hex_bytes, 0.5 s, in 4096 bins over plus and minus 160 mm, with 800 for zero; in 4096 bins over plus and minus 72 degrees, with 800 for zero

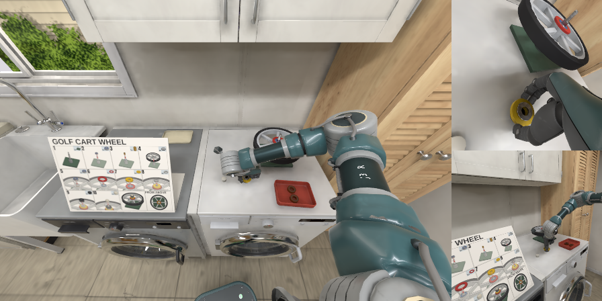R 94 576 401, 3 100 1, 77 -3 64, 42, tips 15 17 124, 24 75 125, 6 74 125, -10 40 66, -21 39 60. Base. Camera 1452, 0 71 71, 100 0 0

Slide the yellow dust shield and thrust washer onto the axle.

803800756800800800BBF80C89B7E97F67B57F78007CF7E68017FF7BF7FC8007D4800800800
